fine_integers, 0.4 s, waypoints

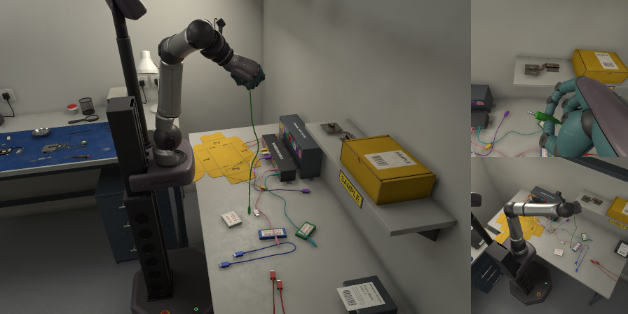R 354 -262 1425, 17 39 -91, 92 -40 0, 0, tips 17 36 106, 22 55 108, 7 46 63, -10 43 56, -22 42 51. Base. Camera 145 -1291 1819, 13 84 -53, 98 -17 -4
35443,-26204,142496,-23850,-15666,-5328,0,1708,3612,10596,2223,5516,10753,680,4556,6285,-1004,4332,5581,-2181,4186,5084,0,0,0

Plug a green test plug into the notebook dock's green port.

34877,-20713,139415,-22382,-16586,-5684,29,1843,4171,10288,2020,4884,10355,680,4556,6184,-1016,4359,5558,-2142,4186,5087,-2,-5,0
